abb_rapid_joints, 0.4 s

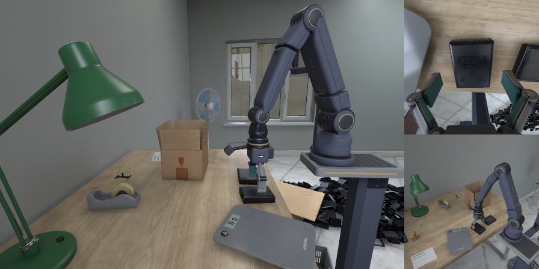R joints -15 20 2 138 -2 23 12, 371 81 933, -1 0 -100, 12 -99 0, 96. Camera 475 722 1261, 11 -96 -24, -99 -10 -3
MoveAbsJ [-15.1,19.7,2.5,137.6,-2.1,23.3,12.3], vmax, fine, tool0;
g_MoveTo 96.0;

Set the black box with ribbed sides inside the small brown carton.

MoveAbsJ [-15.4,21.3,2.2,138.0,-2.3,21.0,12.7], vmax, fine, tool0;
